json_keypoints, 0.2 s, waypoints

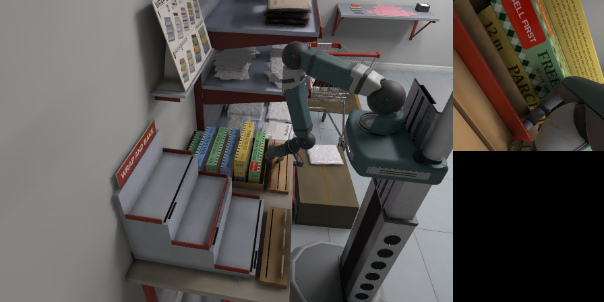R 401 -162 886, 7 -38 -92, 100 0 7, 6, tips 14 31 124, 16 62 126, 6 44 74. Base. Camera 406 985 1845, 15 -77 -62, -98 -18 -1
{"arm": {"points": [393.1, -116.4, 996.7, 388.2, -162.0, 885.0, 414.3, -161.9, 886.9], "thumb": [14.5, 31.4, 124.2], "index": [15.6, 61.6, 125.5], "middle": [6.5, 43.6, 74.1]}, "base": [0.0, 0.0, 0.000]}

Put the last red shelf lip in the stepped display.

{"arm": {"points": [393.5, -116.6, 996.2, 391.2, -162.1, 884.7, 412.1, -161.9, 886.2], "thumb": [15.4, 36.4, 124.2], "index": [15.6, 56.6, 125.5], "middle": [6.5, 43.5, 74.2]}}
